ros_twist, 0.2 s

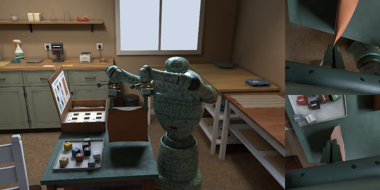R 657 -246 245, 22 -3 -97, -85 -50 -18, 3. L 553 -63 247, 15 9 -98, -85 -50 -18, 3. Base. Camera 1868 517 834, -86 -39 -33, -42 91 1

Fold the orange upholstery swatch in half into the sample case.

right_twist: {linear: {x: -0.035, y: -0.015, z: 0.135}, angular: {x: 0.11, y: -0.16, z: 0.01}}
right_gripper: {position: 0.004}
left_twist: {linear: {x: -0.034, y: -0.013, z: 0.131}, angular: {x: 0.06, y: -0.14, z: -0.01}}
left_gripper: {position: 0.005}
cmd_vel: {linear: {x: 0.000, y: 0.000}, angular: {z: 0.00}}
